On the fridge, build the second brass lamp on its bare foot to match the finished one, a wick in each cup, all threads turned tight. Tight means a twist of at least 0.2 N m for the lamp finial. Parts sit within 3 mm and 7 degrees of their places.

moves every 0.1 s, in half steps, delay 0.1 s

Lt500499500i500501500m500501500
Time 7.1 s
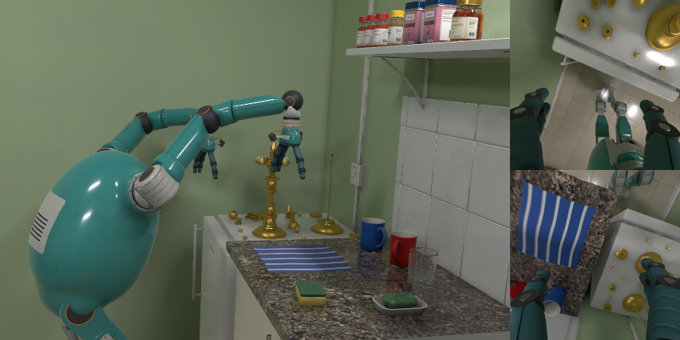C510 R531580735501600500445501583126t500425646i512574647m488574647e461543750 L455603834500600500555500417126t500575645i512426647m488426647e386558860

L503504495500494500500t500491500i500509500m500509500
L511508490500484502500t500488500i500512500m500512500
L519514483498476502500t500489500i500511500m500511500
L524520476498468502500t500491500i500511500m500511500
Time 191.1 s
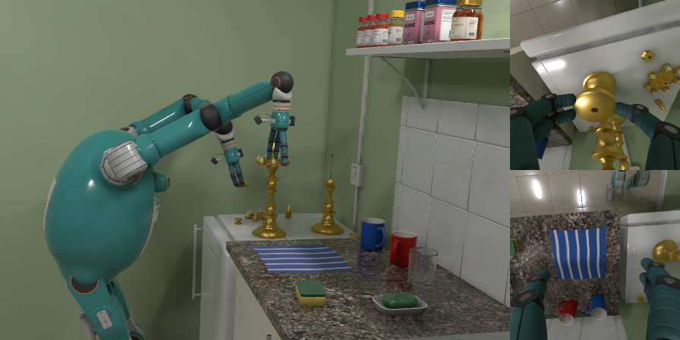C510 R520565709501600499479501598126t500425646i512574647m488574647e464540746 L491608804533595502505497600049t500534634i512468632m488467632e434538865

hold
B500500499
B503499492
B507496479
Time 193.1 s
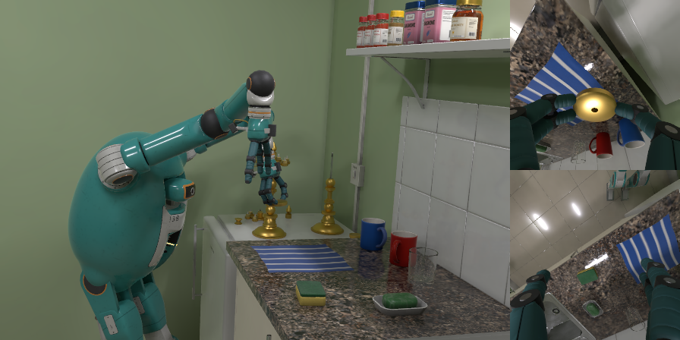C510 R503565633500600499529501596126t500425646i512574647m488574647e472540692 L524608730529595486553496585049t500534634i512469631m488468632e504538811

hold
hold
hold
hold
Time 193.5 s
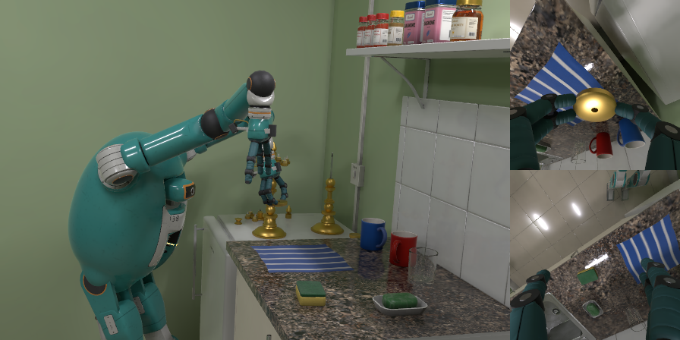C510 R503565633500600499530501596126t500425646i512574647m488574647e472540692 L524608729529595486553496585049t500534634i512469631m488468632e504538811

L512490522500492500500
L523480545500484500500
L533470566500476498500
L541464578500472498500
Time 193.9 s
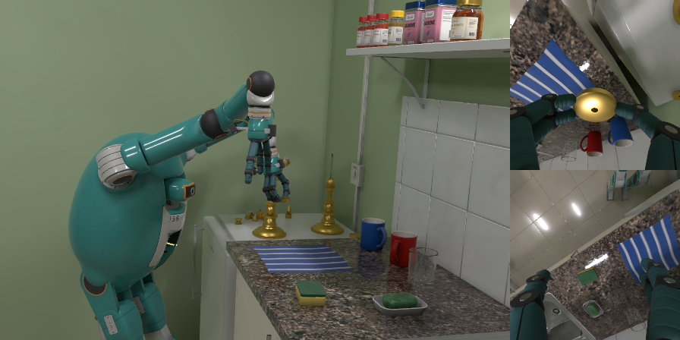C510 R503565633500600499530501596126t500425646i512574647m488574647e472540692 L529604738531594489544496590049t500534634i512469631m488468632e502537818

L544462582500470498500
L544462582500470498500
L544462584500470500500e473492549
L544462584500470500500e474492543
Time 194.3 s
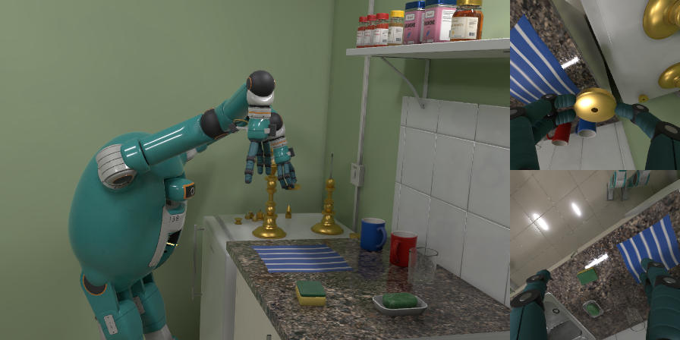C510 R503565633500600499530501596126t500425646i512574647m488574647e472540692 L539596757534594496522497598049t500534634i512469631m488468632e497536830

L544460582500470498500e477496536
L544462582502470498500e479498532
L546460582502470498500
L545460580502470498500
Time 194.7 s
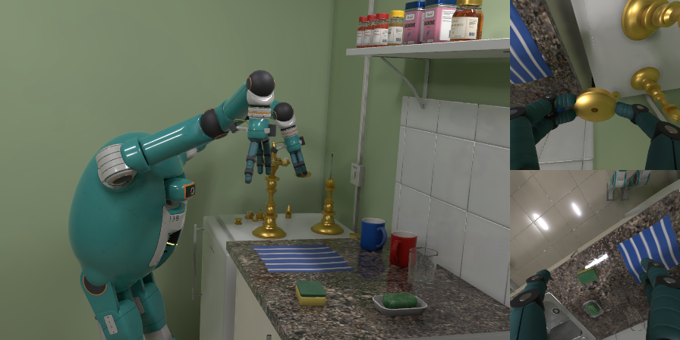C510 R503565633500600499530501596126t500425646i512574647m488574647e472540692 L549588775535594504499496600049t500534634i512469631m488468632e492536838

L543456580500470498500
L544458582500470498500
L544460582502470498500
L546464582502470498500
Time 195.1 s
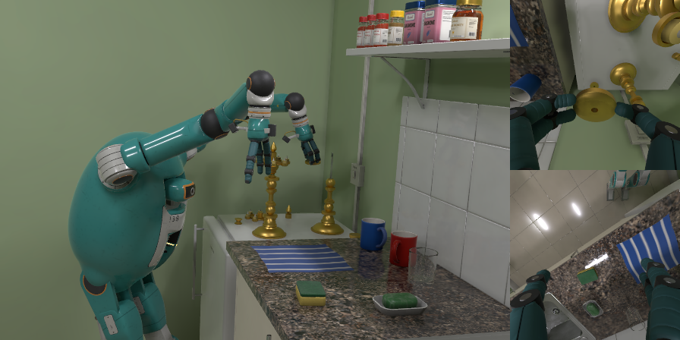C510 R503565633500600499530501596126t500425646i512574647m488574647e472540692 L559579793534593512476496597049t500534634i512469631m488468632e490536841

L546466584502470498500t500477492m500522489e497492496
L546468586502470498500
L546468584502468498500
L546470584502468498500
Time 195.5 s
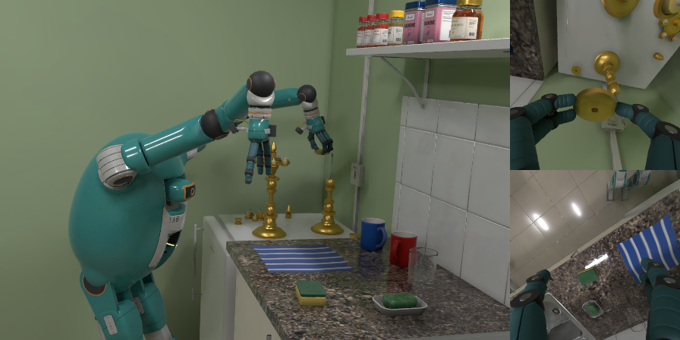C510 R503565633500600499530501596126t500425646i512574647m488574647e472540692 L570572813531593520454496589049t500535634i512469631m488468632e491536840

L546472584502470498500
L546474582504470497500
L539478565504476497500
L528484546502482498500
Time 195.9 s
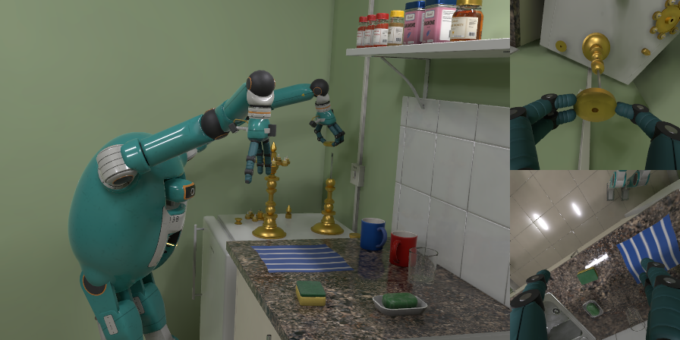C510 R503565633500600499530501596126t500425646i512574647m488574647e472540692 L580567830527592528436496577049t500535634i512469631m488468632e495536832

L514490524
hold
L500498500502500500500
hold
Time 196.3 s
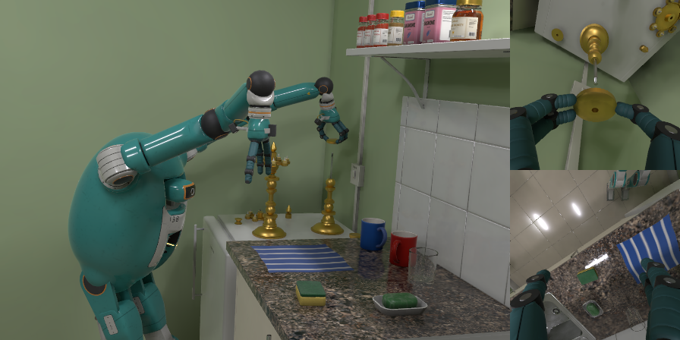C510 R503565633500600499530501596126t500425646i512574647m488574647e472540692 L582566834526592529433496574049t500535634i512469631m488468632e497536830

L500498498
hold
hold
L498498498
hold
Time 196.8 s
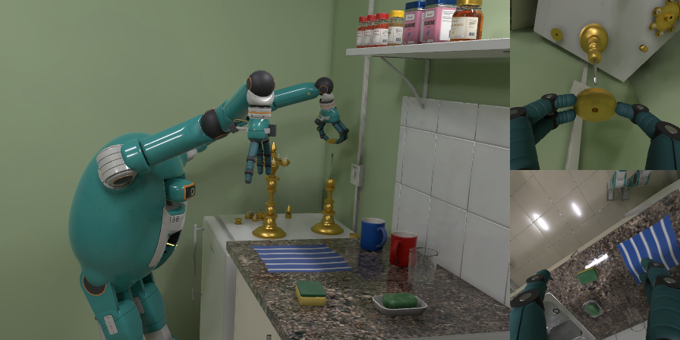C510 R503565633500600499530501596126t500425646i512574647m488574647e472540692 L582566833526592529433495574049t500535634i512469631m488468632e497536830

hold
hold
L498514500498500498500
L496530501495500497500
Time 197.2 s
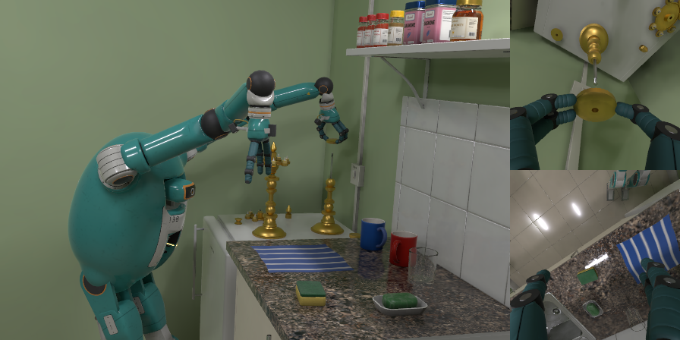C510 R503565633500600499530501596126t500425646i512574647m488574647e472540692 L581567833527592529433496574049t500535634i512469631m488468632e497537831

L496536503495500497500
L496536501495502497500
L498530498
L498524498498500498500
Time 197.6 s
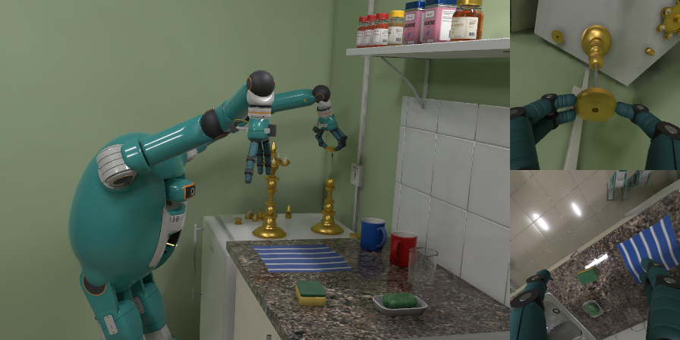C510 R503565633500600499530501596126t500425646i512574647m488574647e472540692 L581575833529592526433500574049t500535635i512469631m488468632e494540838

L500524500
L500524500
L500528500
L498538500
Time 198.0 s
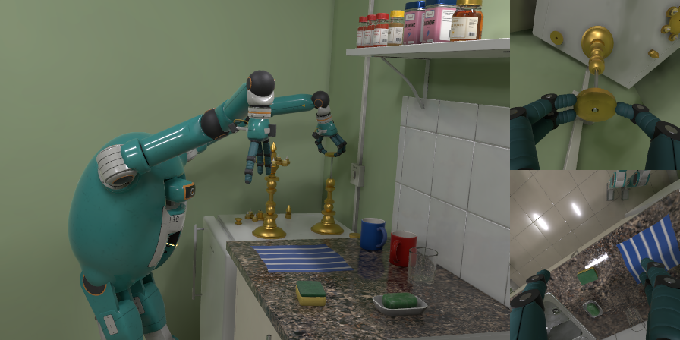C510 R503565633500600499530501596126t500425646i512574647m488574647e472540692 L581581833529592525433501574049t500535635i512469631m488468632e494542840

L498552500e496508513
L500564498
L500566498
L498562500
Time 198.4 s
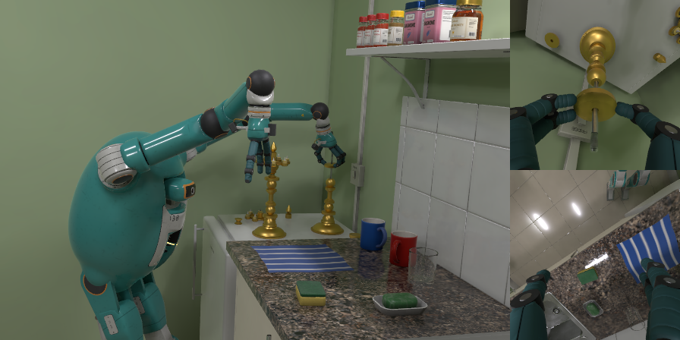C510 R503565633500600499530501596126t500425646i512574647m488574647e472540692 L581595833529592525433500574049t500535635i512469631m488468631e494545843

L498542500
L500526500t500482495i500516493m500517492
L500514500t500494499i500506498m500506498
L500508500t500501501i500499500m500499501
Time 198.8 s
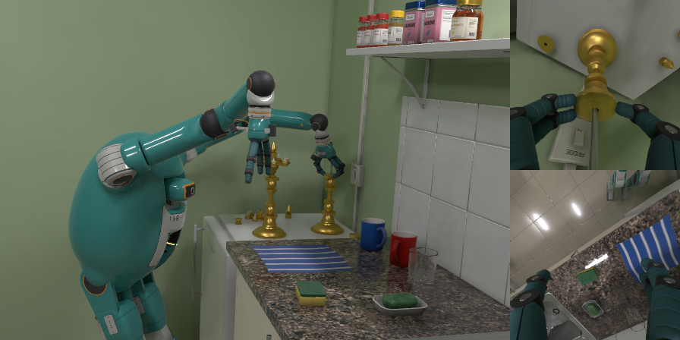C510 R503565633500600499530501596126t500425646i512574647m488574647e472540692 L581602833529592525433501574050t500536635i512469631m488468631e494547844

Lt500502503i500497502m500497504
Lt500503504i500496504m500496506
Lt500505506i500495505m500495507
Lt500505507i500492511m500495508
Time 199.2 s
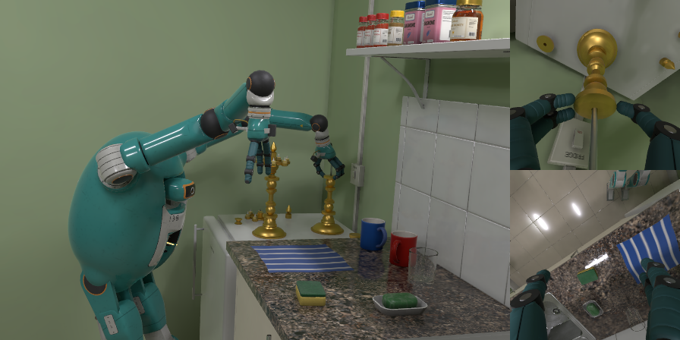C510 R503565633500600499530501596126t500425646i512574647m488574647e472540692 L581602833529592525433501574058t500540639i512465634m488464637e494547844

Lt500503503m500495506
Li500496506
hold
hold
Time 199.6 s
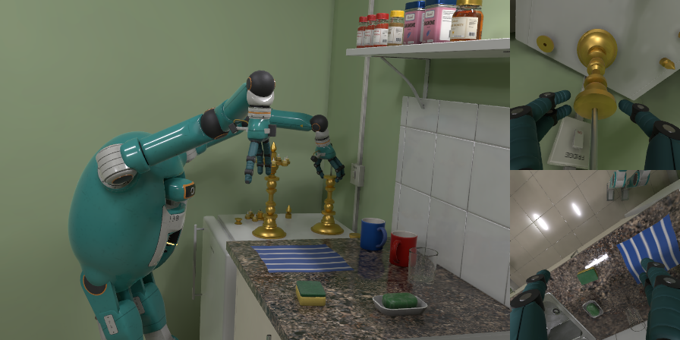C510 R503565633500600499530501596126t500425646i512574647m488574647e472540692 L581602833529592525433501574067t500543643i512458643m488459643e494547844

Lt500506501i500495502m500495502
Lt500517505i500484505m500484505
Lt500526504i500478505m500478505
Lt500526501i500474501m500473501
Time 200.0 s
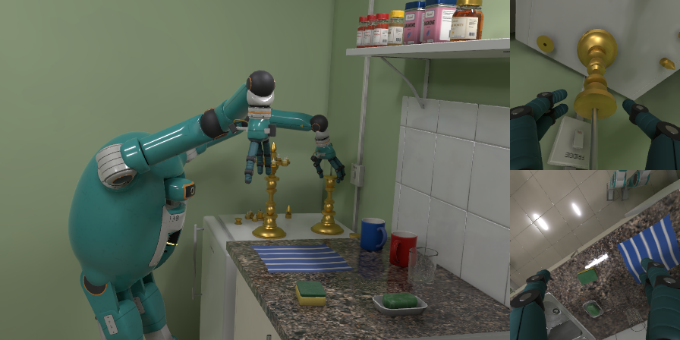C510 R503565633500600499530501596126t500425646i512574647m488574647e472540692 L581602833529592525433501574096t500558647i512444647m488445647e494547844

Li500482499m500482499
Lt500509498
hold
Lt500501500
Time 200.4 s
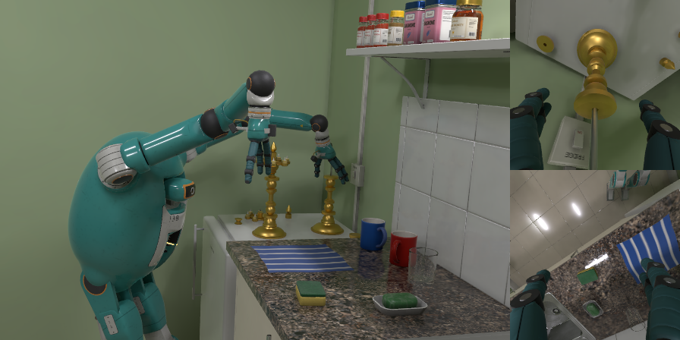C510 R503565633500600499530501596126t500425646i512574647m488574647e472540692 L581602833529592525433501574126t500575645i512426646m488427647e494547844

L495498497t500494500i500506500m500505500
L479490483500504500500t500487500i500513500m500512500
L463482474500510500500i500512500m500512500
L462486480500522500500t500490500i500511500m500511500
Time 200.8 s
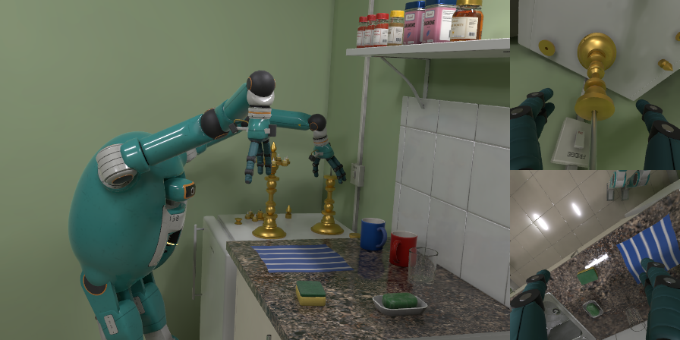C510 R503565633500600499530501596126t500425646i512574647m488574647e472540692 L576600830530592524436501577110t500565646i512437647m488437647e491546847

L470496493500532502500t500493500i500512500m500511500
L479506505500536502500t500494500i500512500m500511500
L486510512500538502500t500495500i500512500m500511500
L490510516500536502500t500494500i500512500m500511500
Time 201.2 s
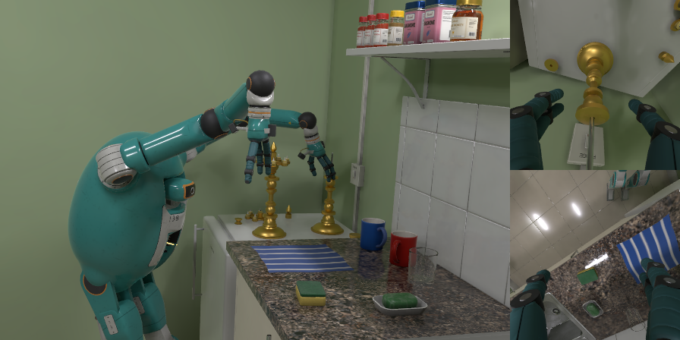C510 R503565633500600499530501596126t500425646i512574647m488574647e472540692 L571601830534592516458500591090t500557646i512450647m488449647e484547854

L492510515500536502500t500493500i500512500m500511500
L493514517500536502500t500492500i500512500m500511500
L493516521500536502500t500491500i500512500m500512500
L491516522500538502500t500491500i500511500m500512500
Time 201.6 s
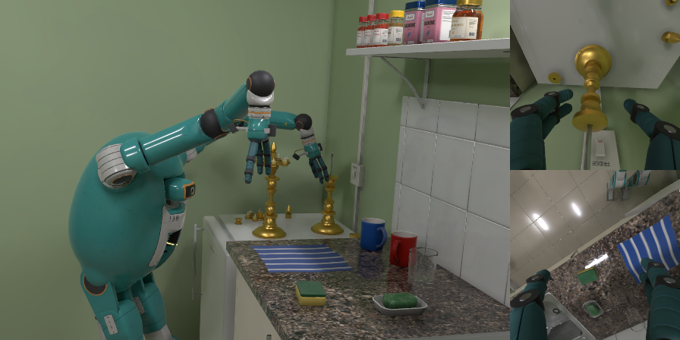C510 R503565633500600499530501596126t500425646i512574647m488574647e472540692 L570603834536593507485499599068t500548646i512464647m488462647e480549859

L487518522502538500500t500491500i500505500m500506500
L485518523502536500500t500491500i500505500m500505500
L484518525500536500500t500489500m500504500
L480520526500536498500t500492500i500501500m500501500
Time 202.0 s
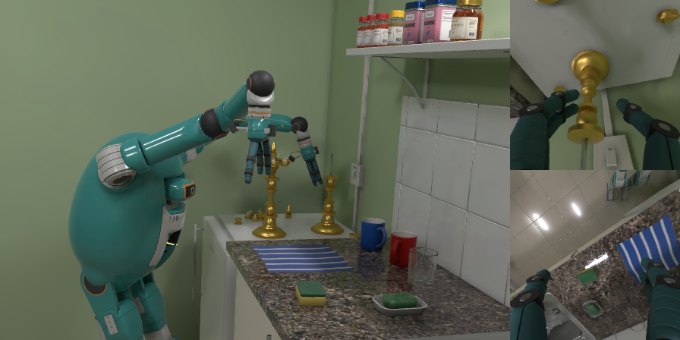C510 R503565633500600499530501596126t500425646i512574647m488574647e472540692 L567607839537593497513498599050t500537646i512471647m488470647e474551864

L476524528500536498500t500491498i500508498m500509498
L472526529500536498500t500496500i500501500m500501500
L467530532500536498500t500491498i500506499m500507499
L461532533499538496500t500499501i500497501m500497501
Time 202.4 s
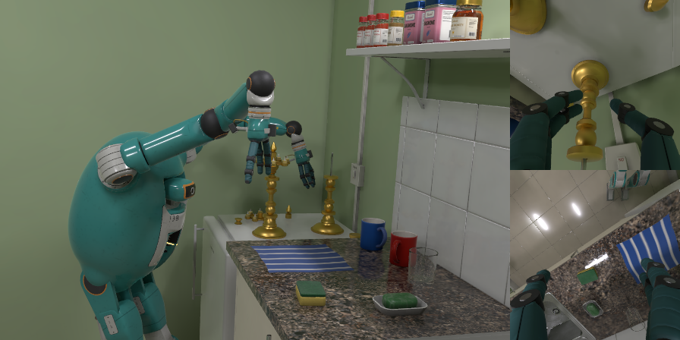C510 R503565633500600499530501596126t500425646i512574647m488574647e472540692 L561613845536592487539497592038t500529645i512475646m488474646e467553869

L459532535499538496500m500498500
L457534537499536496500
L457536535499536496500t500501500
L457534535497538496500
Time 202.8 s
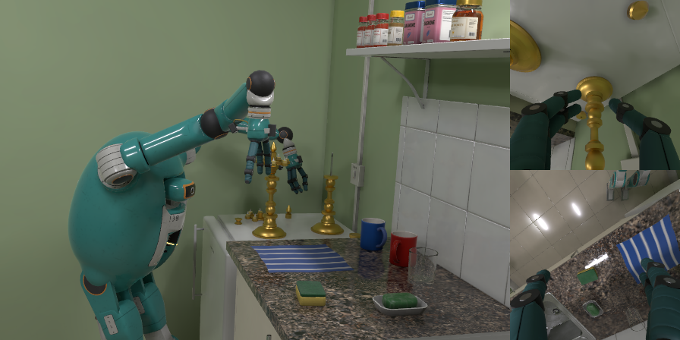C510 R503565633500600499530501596126t500425646i512574647m488574647e472540692 L551621853534591477563496577039t500529646i512472647m488472646e458554873

L457534535497538496500e473510510
L457534533497536496500e475512510
L454532528497536496500
L451530522497538496500
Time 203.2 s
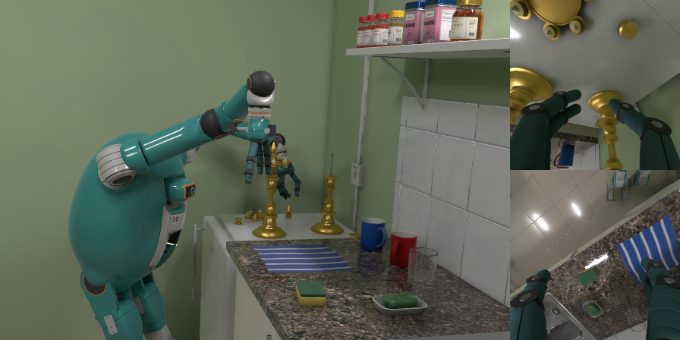C510 R503565633500600499530501596126t500425646i512574647m488574647e471539692 L541628860529590467582495557040t500529646i512472647m488472646e453556875

L446530515498538498500
L442528505500538498500
L437526496500536498500
L433522487498536498500
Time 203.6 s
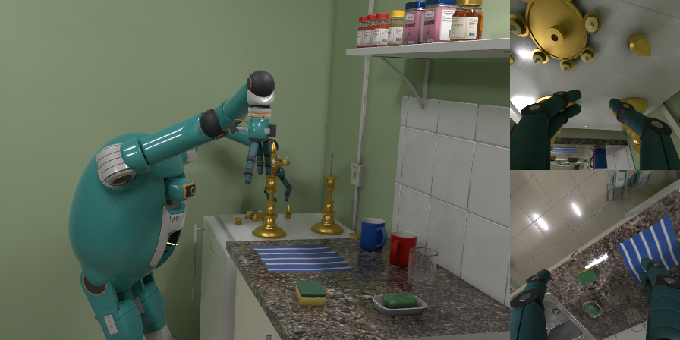C510 R503565633500600499530501596126t500425646i512574647m488574647e472540692 L528634862520589459595494532040t500529646i512472647m488472646e447557876

L427520477500538500500
L425520474500538500500e459510507
L425518472500536500500
L424518470500536500500
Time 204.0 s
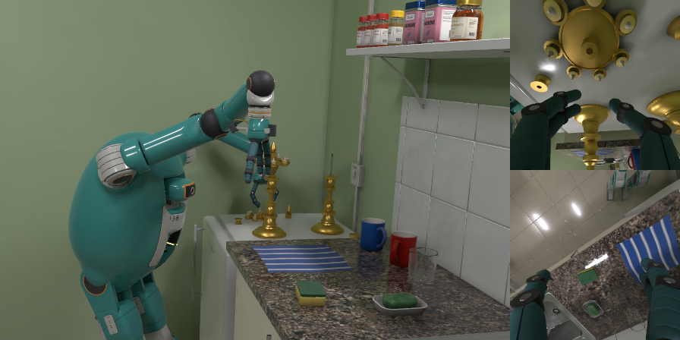C510 R503565633500600499530501596126t500425646i512574647m488574647e472540692 L512639856508589455600493504040t500529646i512472647m488472646e438558878

L424518470500536500500
L424518470498538500500
L428518471498536500500
L444514477500528500500e479490495
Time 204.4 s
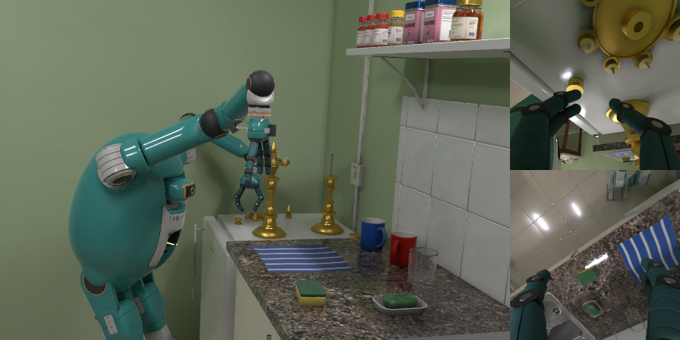C510 R503565633500600499530501596126t500425646i512574647m488574647e472540692 L495643850495589454597493477040t500529646i512472647m488472646e430558878

L461510484500520500500e487490496
L481506493e494496499
hold
hold
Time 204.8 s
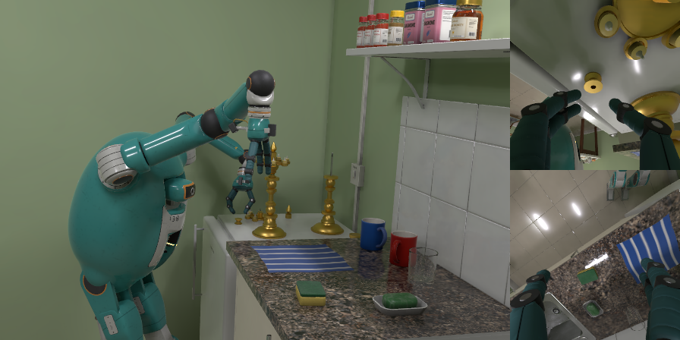C510 R503565633500600499530501596126t500425646i512574647m488574647e472540692 L489644848491589455594493468040t500529646i512472647m488472646e428557878

L500500500
L500504500
L500526500
L500546500e534490499
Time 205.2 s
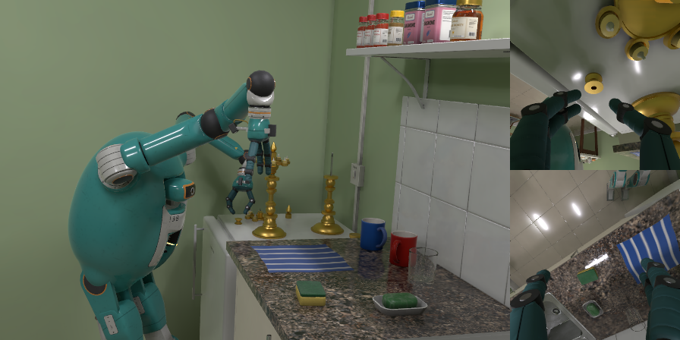C510 R503565633500600499530501596126t500425646i512574647m488574647e472540692 L489646848491589455595493468040t500529646i512472647m488472646e430557878

L500540502e534490499
L500526502
hold
hold
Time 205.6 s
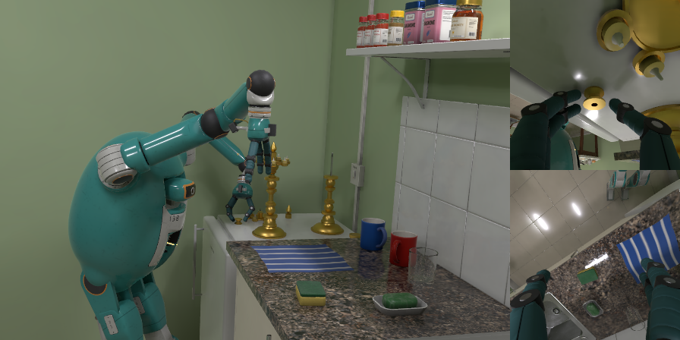C510 R503565633500600499530501596126t500425646i512574647m488574647e472540692 L489653848491589454595493468040t500529646i512472647m488472646e435556878

L500502500
Lt500495500i500505500m500505500
hold
Lt500495500
Lt500495500i500505500m500505500
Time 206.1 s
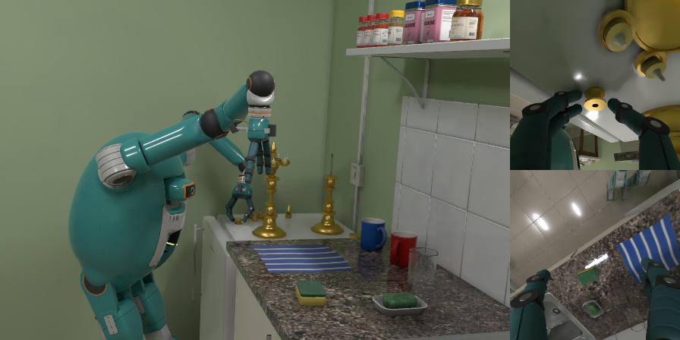C510 R503565633500600499530501596126t500425646i512574647m488574647e472540692 L489653848491589455595493468032t500525645i512476647m488476646e435556878

Lt500495500i500505500m500504500
Lt500495500i500505500m500504500
Lt500500499i500505500m500499500
Lt500501500i500505500
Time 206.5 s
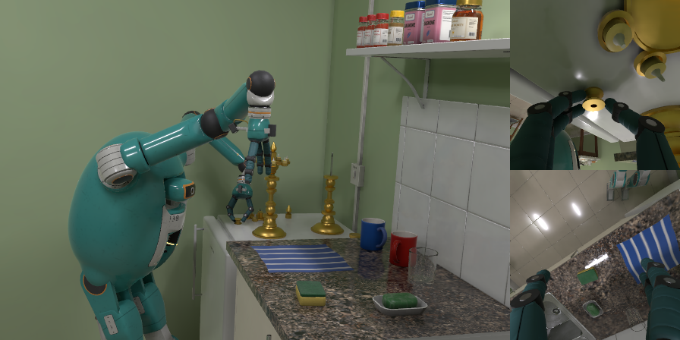C510 R503565633500600499530501596126t500425646i512574647m488574647e472540692 L489653848491589455595493468025t500522646i512481646m488479647e435556878

Lt500498500i500501500m500501500
Lt500494499i500502499m500504499
Lt500490497i500505498m500507498
Lt500490497i500507498m500507498
Lm500507498
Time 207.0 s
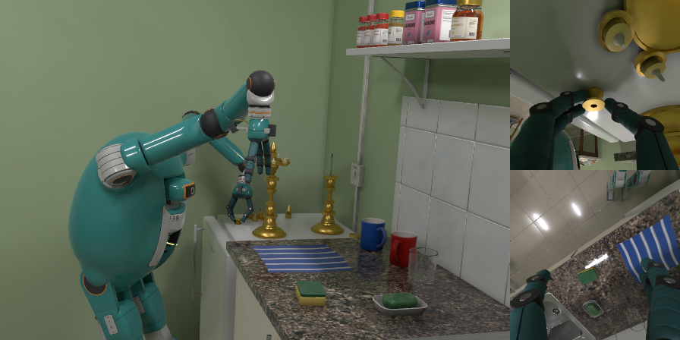C510 R503565633500600499530501596126t500425646i512574647m488574647e472540692 L489653848491589455595493468023t500521645i512481647m488479646e435556878

hold
Lt500493498i500506498
Lt500494498i500505498m500505499
hold
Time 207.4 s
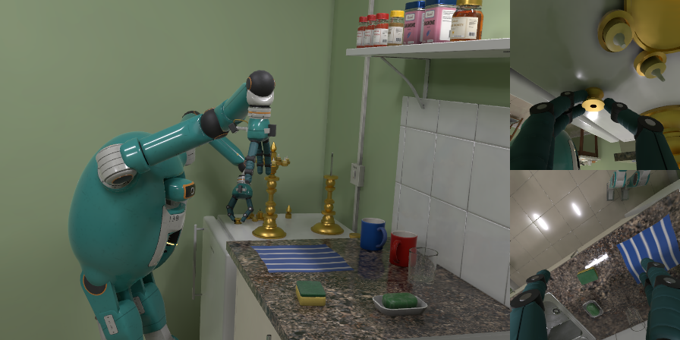C510 R503565633500600499530501596126t500425646i512574647m488574647e472540692 L489653848491589455595493468023t500520645i512482647m488479646e435556878

L502494500
L510472498500498500500
L522450496500492500500
L541434493500482500500
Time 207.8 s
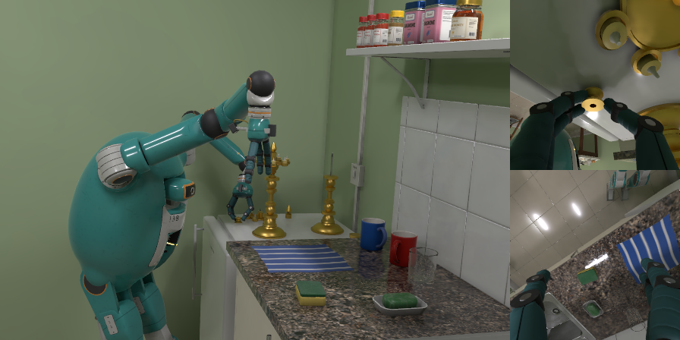C510 R503565633500600499530501596126t500425646i512574647m488574647e472540692 L491649848492589455595493470023t500520645i512482646m488478647e433555877

L561426490498472500500m500507498
L573428490498468500500t500493498i500505499m500508498e510500500
L577432490500468500500t500492497e518502499
L577432490500468500500e524498498
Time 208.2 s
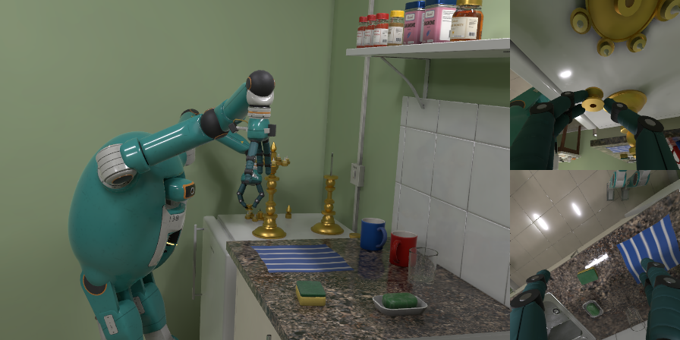C510 R503565633500600499530501596126t500425646i512574647m488574647e472540692 L505633845502588453599493490022t500520645i512483646m488479647e435554877

L577430488500466500500e528496498
L575428488500468498500i500505498m500508497
L573430490500468498500
L573426490500468500500
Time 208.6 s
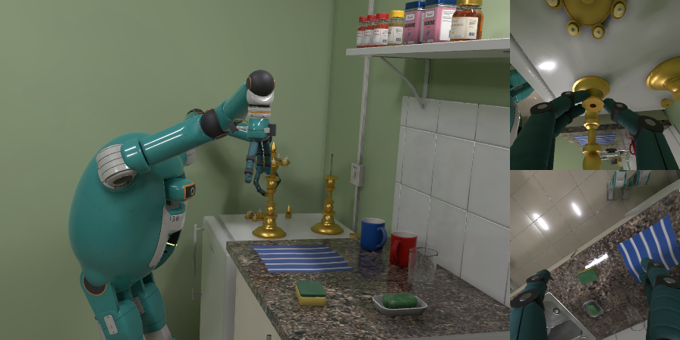C510 R503565633500600499530501596126t500425646i512574647m488574647e472540692 L522618843513589455599492515022t500520645i512483646m488479647e442553876

L571424491500470500500
L569424491500470500500
L569426491500470500500
L571426491500470498500
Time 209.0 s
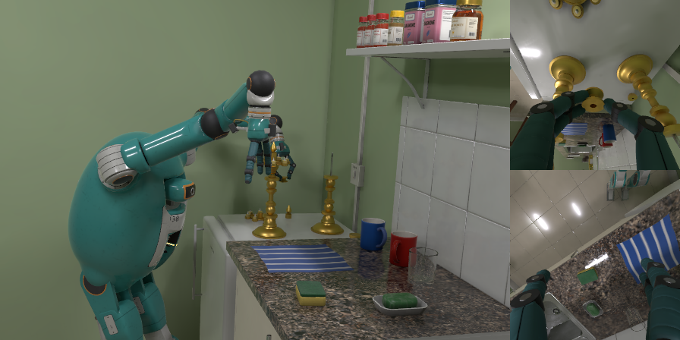C510 R503565633500600499530501596126t500425646i512574647m488574647e472540692 L538601841523589460592493538022t500520645i512483646m488479646e452552874

L573426490500470498500
L575428488500468500500
L577432488500466500500
L579434487500466498500
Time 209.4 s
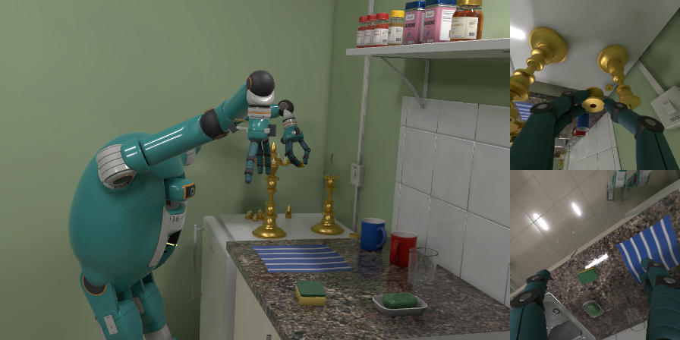C510 R503565633500600499530501596126t500425646i512574647m488574647e472540692 L555585838532588466581493558022t500520645i512483646m488479646e466551868

L581434487500466498500e574484454
L581434487502466500500e576474441
L577436486502468500500
L563452490502474498500
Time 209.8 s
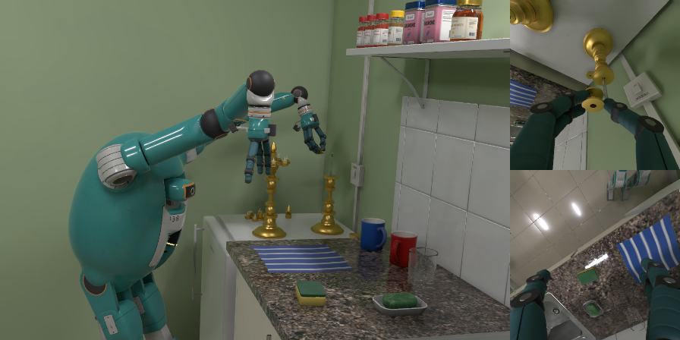C510 R503565633500600499530501596126t500425646i512574647m488574647e472540692 L573570836540588476563493577022t500520645i512483646m488479646e483547856

L545468493502482498500
L522482498500490498500
hold
hold
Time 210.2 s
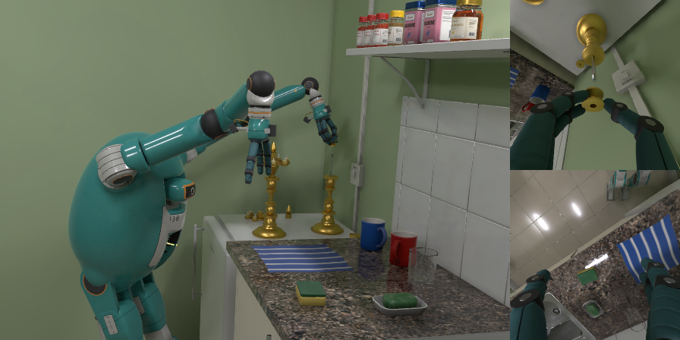C510 R503565633500600499530501596126t500425646i512574647m488574647e472540692 L581564834543588480554492584022t500520645i512483646m488479646e488545850

hold
hold
hold
L500500500
L500502500
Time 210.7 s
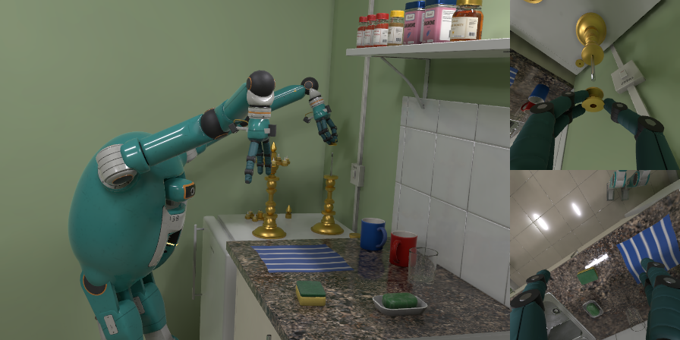C510 R503565633500600499530501596126t500425646i512574647m488574647e472540692 L581564834544588480554492584022t500520645i512483646m488479646e488545850

hold
hold
L500500500500500502500
L502510500501500506500
